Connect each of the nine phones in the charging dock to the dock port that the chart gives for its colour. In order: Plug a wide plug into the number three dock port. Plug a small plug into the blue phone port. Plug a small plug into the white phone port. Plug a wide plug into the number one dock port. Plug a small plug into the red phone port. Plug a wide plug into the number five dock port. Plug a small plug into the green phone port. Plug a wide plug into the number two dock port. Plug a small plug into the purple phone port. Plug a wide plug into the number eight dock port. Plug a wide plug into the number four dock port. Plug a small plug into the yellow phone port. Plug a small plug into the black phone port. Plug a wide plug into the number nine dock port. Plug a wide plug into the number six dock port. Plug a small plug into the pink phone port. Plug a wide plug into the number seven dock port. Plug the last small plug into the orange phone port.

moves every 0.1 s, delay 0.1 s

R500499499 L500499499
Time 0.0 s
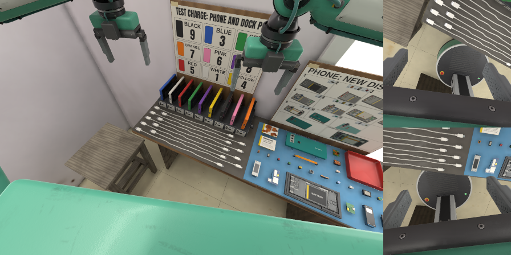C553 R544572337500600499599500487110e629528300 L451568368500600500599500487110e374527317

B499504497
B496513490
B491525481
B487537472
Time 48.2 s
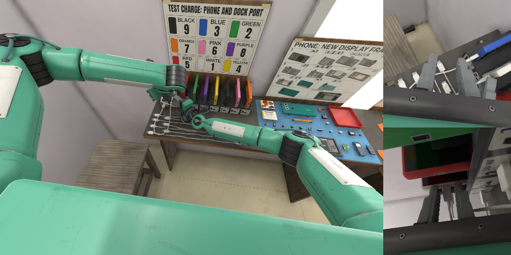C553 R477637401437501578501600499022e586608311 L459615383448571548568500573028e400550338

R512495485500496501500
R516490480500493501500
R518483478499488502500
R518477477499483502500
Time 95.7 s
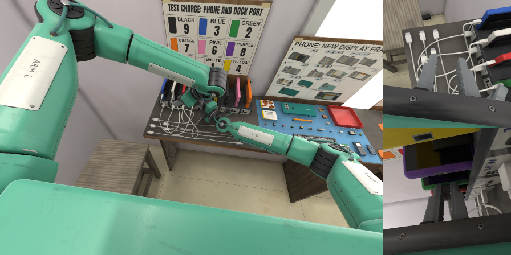C553 R503636398437500577500600500011e608609300 L484614371438571535549500587028e434535345

R499500499
hold
hold
R502498496
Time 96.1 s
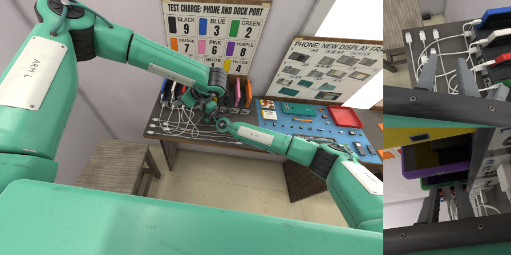C553 R503637398437500577500600500022e608610300 L484614371438571535549500587028e434535344

R505498491500500499500
R510496486498496497500
R514492481496490493500
R514488482496486490500
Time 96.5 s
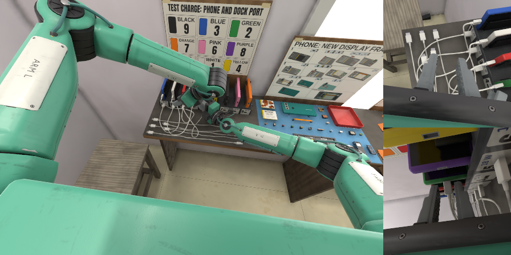C553 R506636393434504575504600498022e612608298 L484614371438571535549500587028e434535344

R510487486496485489500e519490491
R507488488495485488500e510509485
R508487487495485487500
R510482483494483483500
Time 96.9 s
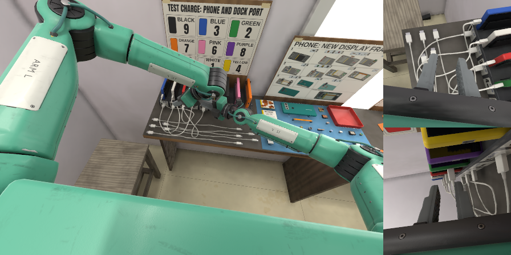C553 R511631388421522557522597493022e622603294 L484614371438571535549500587028e434535344

R514481482492482478500
R519487482489487476500
R524495482487494476500
R528502483485503477500
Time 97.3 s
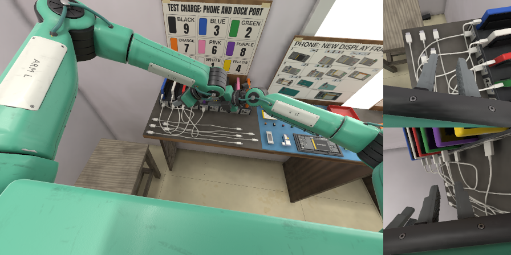C553 R519626381423553535553584489022e628588297 L484614371438571535549500587028e434535344

R531506483483511478500
R532508484482519478500
R532508484482524478500
R531508484483528478500 L497498499e500498500
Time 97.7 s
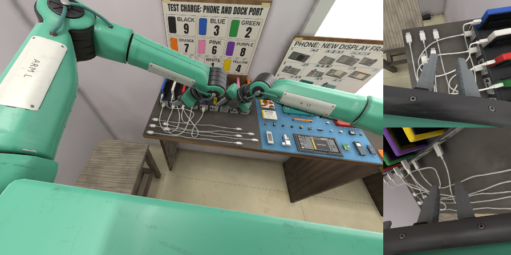C553 R533629374453583530571556457022e632569300 L484614371438571535549500587028e434535345

R530508484484531478500 L493497499e499490498
R530509483485533477500 L485494500e493483496
R531509482487533476500 L477491501e484484495
R531508483491532474500 L473492501
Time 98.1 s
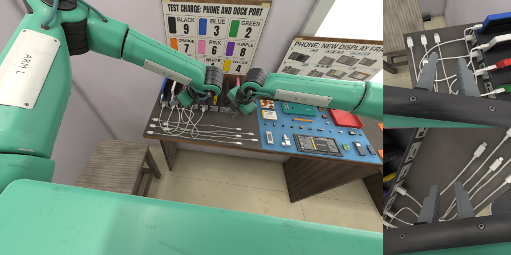C553 R547633367497598521554520418022e627560306 L480613371438571535549500587028e433531344

R530509483493531472500 L473496501
R530510483496530470500e465492524 L480505501
R530509484498528469500 L489514501
R528511485500525471500 L496521499
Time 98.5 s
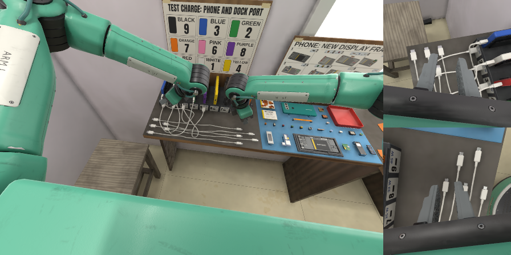C553 R562636361544590505514498401022e617555314 L470613372439571535549500587028e424528342

R522515487501521475500e467508517 L499524499
R514520491500514484500e471507514 L500525499
R507522495500507492500e481509508 L500523499
R502519497500503497500e489512504 L500517499
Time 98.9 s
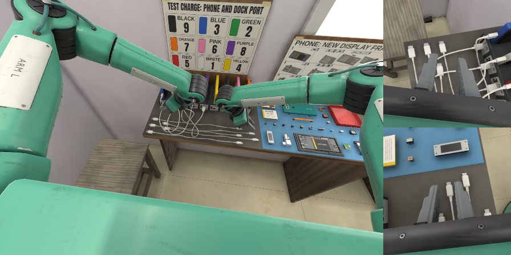C553 R571642356569572490487499401022e604555321 L470623372438571534549500587028e425534343

R500514497500501499500e492509503 L501511498
R500508498e495507502 L500507498
hold
hold
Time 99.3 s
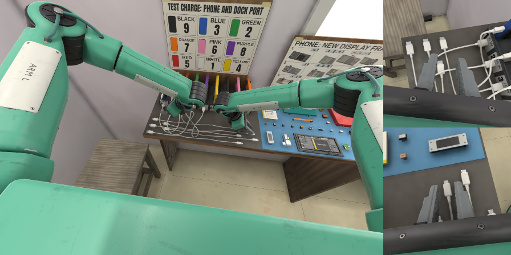C553 R571648356570570489485499401022e601559322 L470628372438571535549500587028e426538344

hold
R504504499
R507509499500499500500
R506511499
R504510499
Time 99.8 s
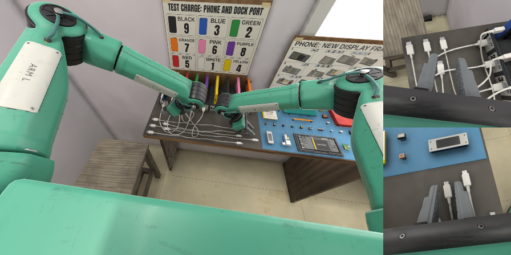C553 R573651356570571489486499401022e601561322 L470628372438571535549500587028e426538344

R502508499
R500506499
hold
hold
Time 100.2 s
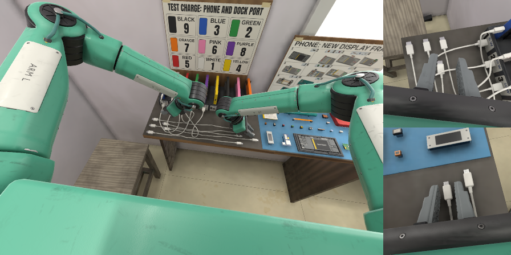C553 R574655356570571489486499401022e601563322 L470628372438571535549500587028e426538344

R500500499
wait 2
R500500499500500501478
hold
R500500499500500500500
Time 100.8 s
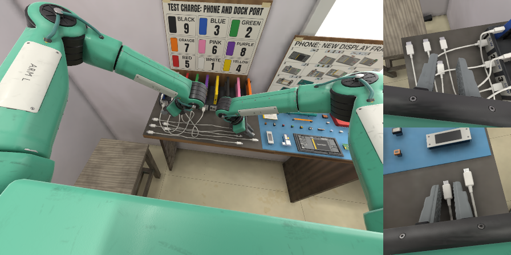C553 R573655356570571490486499401012e601563322 L470628372438571535549500587028e426538344

hold
R501499498
R503497498
R508493497 L502499499
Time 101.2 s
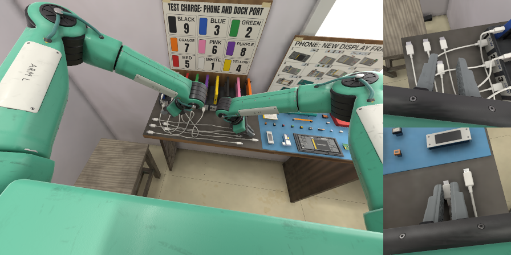C553 R574655356570571490486499401011e601563321 L470628372438571535549500587028e426538344

R514488497 L504499498
R521485496 L513499497
R529484495 L526500495
R536484494 L539501493
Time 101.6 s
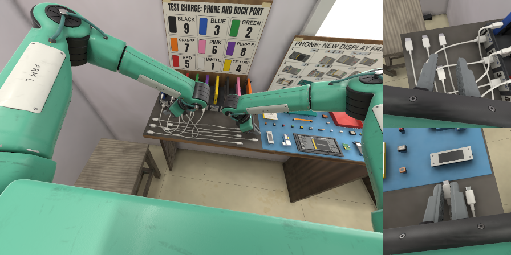C553 R581650355570571490486499401011e607559319 L474628371438571535549500587028e429538344

R540483493 L548501492
R542481492 L554501491
R542481493 L554502491
R542480493 L553502491
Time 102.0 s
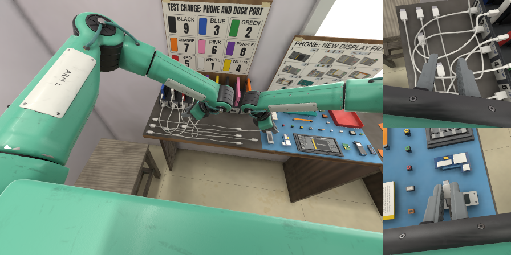C553 R599642352570571490486499401011e620552311 L495629368438571535549500587028e446543345

R541480493 L552504491
R541479493 L549508491500500499500
R540479493e523486476 L543515490
R538479493e520487477 L538521491
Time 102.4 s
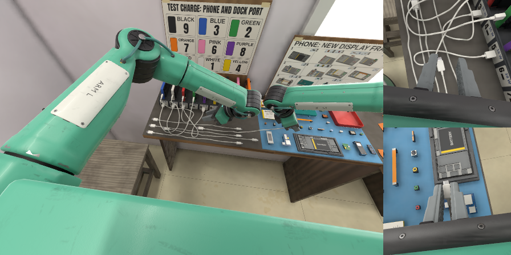C553 R617634350569571489486499401011e633546300 L517633365438571534548500588028e466549342

R534481494e517488478 L533525491
R527485495 L525526494
R516489497 L516522498
R507494498 L509518501
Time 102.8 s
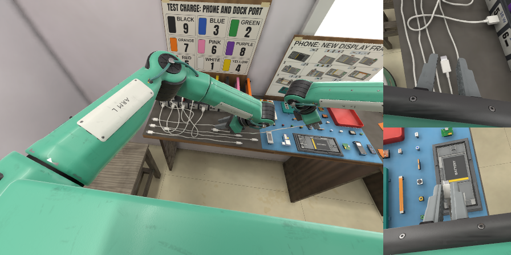C553 R630627348569571489486499401011e640540290 L531643362438571534548500587028e481559337

L503512502
L500506502
L499501501
hold
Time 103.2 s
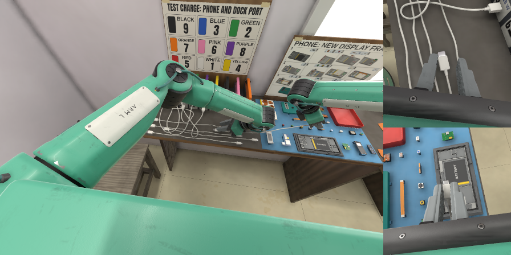C553 R632627347570571489486499401011e642540289 L533648363439571535549500587028e485564334

hold
L496504500500499500500
L493509501
L493511501
L496510501
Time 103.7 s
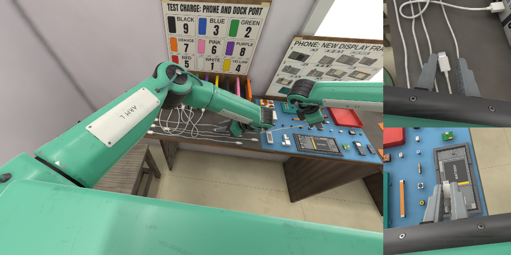C553 R632627347570571489486499401011e642540289 L532650364438571534548500588028e484566335

L498508500
L499506499
L499503499
hold
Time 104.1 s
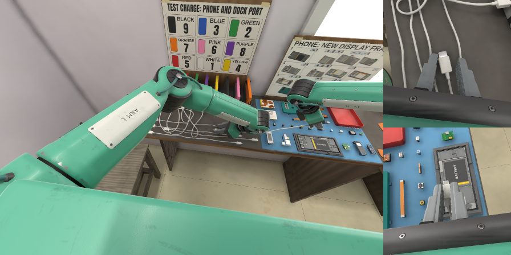C553 R632627347570571489486499401011e642540289 L531654364438571534548500588028e485568334

hold
L498501499500500499472
hold
hold
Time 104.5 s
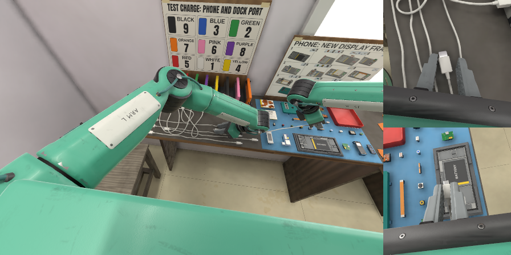C553 R632627348570571489486499401011e642540289 L531654364438571534548500588027e485568334

hold
hold
hold
hold
L499501501
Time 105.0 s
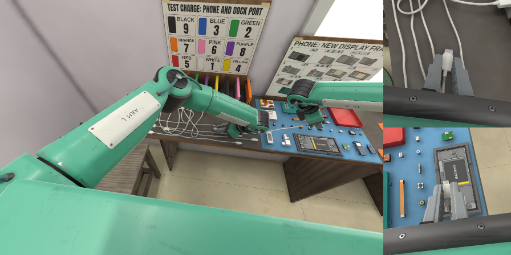C553 R632627348570571489486499401011e642540289 L531654364438571534548500588015e485568335

R499499499501499500500 L499500501
R496499499501498502500 L500497500
R491498498501496506500 L501492498500502500500
R485498497502493512500 L502484495500507500500
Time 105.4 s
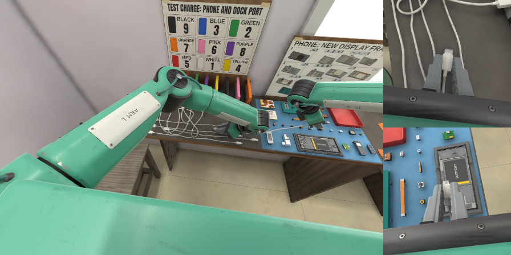C553 R631627348569572491487500401011e642540288 L531654364438571534548500588015e485568334

R480498497504489518500e520511472 L504475493501513500500
R477498497507488522500 L507469491500521500500
R476499497509488524500 L510466491500528500500
R474499498511488524500 L511468494500532500500
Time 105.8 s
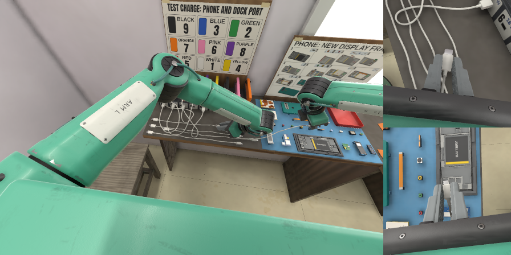C553 R623627347549587504501504400011e650543277 L533645361446571546565500576015e482558336

R474499499513488523500 L513472498500533500500
R475499500517489522500 L519481508500533500500e484486506
R475499500520489521500 L525489518500533500500e483498507
R476500503522488518500 L528498525499531500500
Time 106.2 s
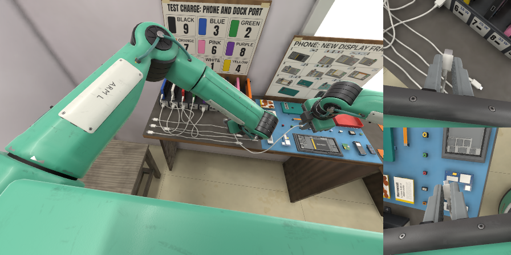C553 R613627347514595529514527405011e658548259 L540633362475571566593500536015e476545339

R477500507524487517500 L529503530500530500500
R478500510525485515500 L524511530500524499500
R479500513526483514500 L517518527500516499500
R479501514526482513500 L509525523500508499500
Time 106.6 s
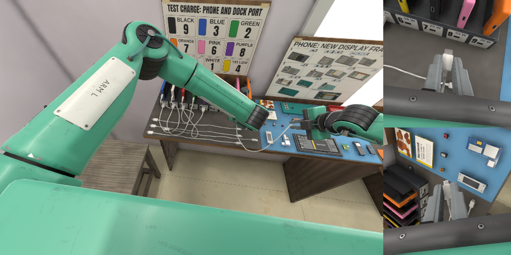C553 R603627350482579559519561424011e661554244 L552635374504571570600501493015e471546341

R480501515525482512500 L504529520500503499500e502530501
R480501515524482511500 L502527516e500535500
R479500514522483510500e496508524 L500522511e500529499
R478500514519486510500e495513527 L499513505e503517498
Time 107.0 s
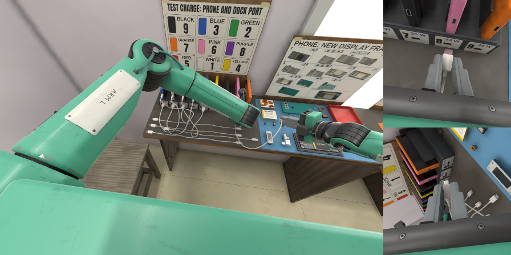C553 R594627356452547574521588457011e661558244 L555647383510571569599500486015e471557341

R478501513516489510500 L499507501e501511499
R479499514514494509500 Le503505499
R479499514512499509500
R480500514511503508500
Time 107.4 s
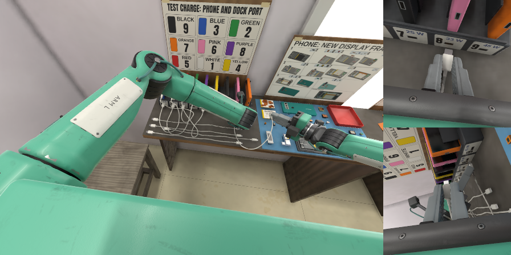C553 R585628363435520573512598484011e659565254 L556651384510571569599500486015e471561341

R482500513510505507500
R487499509507505505500
R491499505505504503500 L499499499
R495499502
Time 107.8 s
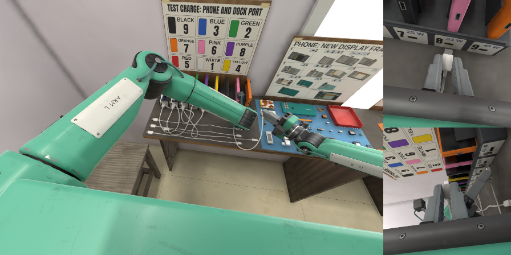C553 R578628369438503578501600498011e655576260 L556651384510571569599500486015e472561341

R498499500500501500500
hold
hold
hold
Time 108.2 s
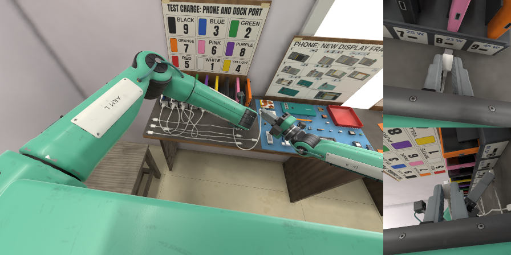C553 R577628369440500580500600500011e655578260 L556651384510571569599500486015e472561341

L499499500
L498498502
L498498504
L499498504
L500499504
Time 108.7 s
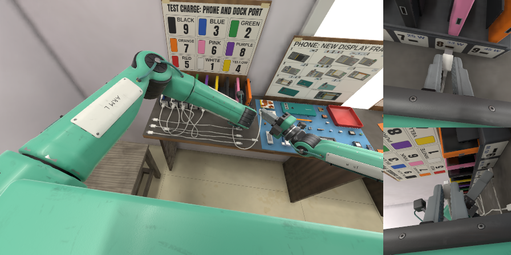C553 R577628369440501580500600500011e655578260 L555651386510571569599500486015e471561341

L500499504
L500499504
L500499505
L499499506500500500500
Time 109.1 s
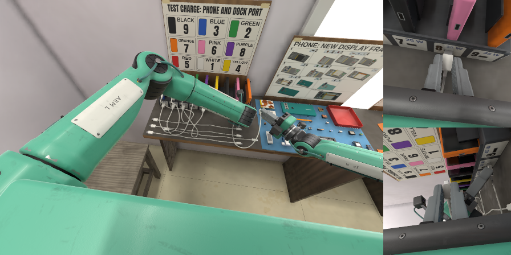C553 R577628369440501580500600500011e655578261 L556651387510572569599500486015e472562341

L499499508
L499499510
L498499511
L498499513
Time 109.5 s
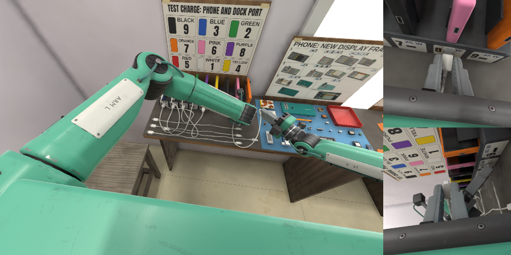C553 R577628370440500580500600500011e655578261 L556651389510573568599500486015e472562341

L497498513
L497498513
L497498516
L497498518503499500500
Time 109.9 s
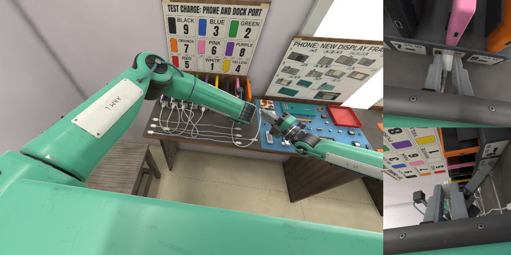C553 R577628370440500580500600500011e655578262 L556651390510573567599500485015e472562342

L496497519
L496497519
L495497521
L499500500500500500500
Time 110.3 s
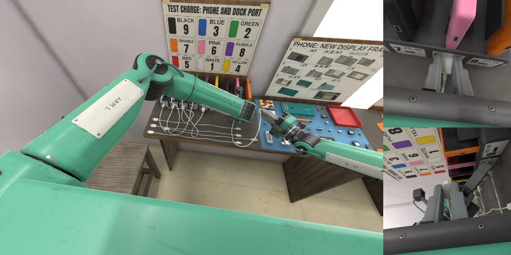C553 R577628370440500580500600500011e655578262 L556651392510574567599500486015e472563342

hold
hold
hold
hold
